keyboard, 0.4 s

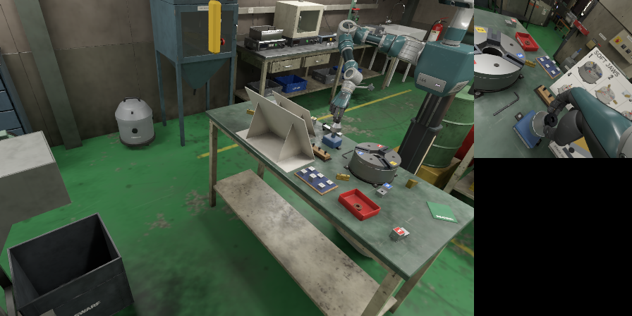R 565 644 1305, 1 100 0, -60 1 -80, 25, tips 15 26 124, 23 66 125, 6 67 125, -10 40 66, -21 39 60. Base. Camera 1618, 3 58 82, 100 -6 0

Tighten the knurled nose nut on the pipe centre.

> f1 e12 x17 thumb 1 5 -1 index 0 -3 -1 middle 0 -1 -1 ring 0 0 -1 little 0 0 -1
